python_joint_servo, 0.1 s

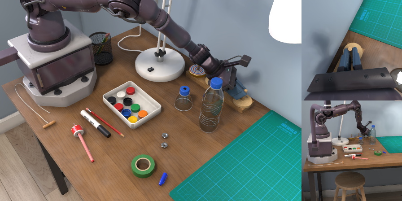R joints -17 73 36 84 36 -33 119, 462 381 54, 65 42 -64, 54 -84 0, 9. Camera 800 -269 691, -54 46 -70, 65 76 0
arm.servo_j([-0.299, 1.273, 0.630, 1.468, 0.634, -0.572, 2.078])
arm.gripper.move(0.009)

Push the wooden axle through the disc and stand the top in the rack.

arm.servo_j([-0.297, 1.275, 0.631, 1.472, 0.628, -0.575, 2.081])
arm.gripper.move(0.028)
